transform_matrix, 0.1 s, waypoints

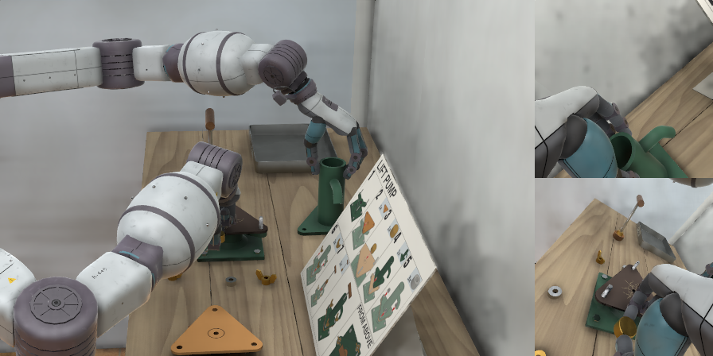R 722 5 63, 2 4 -100, 26 96 4, 12, tips 24 35 133, 26 79 135, 9 56 79. L 975 177 139, 0 1 -100, -98 18 0, 48, tips 22 -23 153, 35 -90 154, 8 -91 154. Base. Camera 671 -1567 944, 8 90 -43, 100 -9 1
right matrix: -0.965 0.260 0.019 0.722 0.261 0.965 0.038 0.005 -0.009 0.042 -0.999 0.063; gripper: 0.012; thumb: 0.024 0.035 0.133; index: 0.026 0.079 0.135; middle: 0.009 0.056 0.079
left matrix: -0.180 -0.984 -0.003 0.975 -0.984 0.179 0.009 0.177 -0.008 0.004 -1.000 0.139; gripper: 0.048; thumb: 0.022 -0.023 0.153; index: 0.035 -0.090 0.154; middle: 0.008 -0.091 0.154
base: 0.000 0.000 0.000

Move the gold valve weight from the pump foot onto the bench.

right matrix: -0.967 0.254 0.015 0.709 0.254 0.966 0.039 -0.037 -0.005 0.042 -0.999 0.043; gripper: 0.000; thumb: 0.025 0.040 0.131; index: 0.027 0.073 0.132; middle: 0.009 0.055 0.079
left matrix: -0.177 -0.984 0.002 0.974 -0.984 0.177 0.008 0.177 -0.008 0.000 -1.000 0.140; gripper: 0.033; thumb: 0.025 -0.057 0.145; index: 0.032 -0.075 0.151; middle: 0.008 -0.076 0.149
